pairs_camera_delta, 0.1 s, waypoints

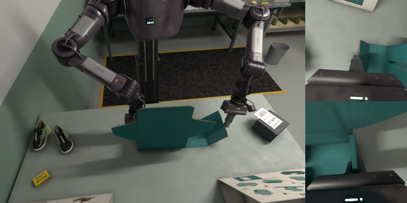R -72 166 907, 2 84 55, -100 5 -4, 9. L 365 113 894, -20 87 45, -97 -11 -22, 0. Base. Camera 839, -1 -66 -75

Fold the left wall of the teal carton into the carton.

R: position x=+1 y=+3 z=+3 rotation rx=-1.4 ry=+0.3 rz=+0.0 grip=-2 | L: position x=-24 y=-4 z=-6 rotation rx=-0.6 ry=-6.1 rz=+5.6 grip=+1 | base forward=+0 left=+0 turn_left=+0.0
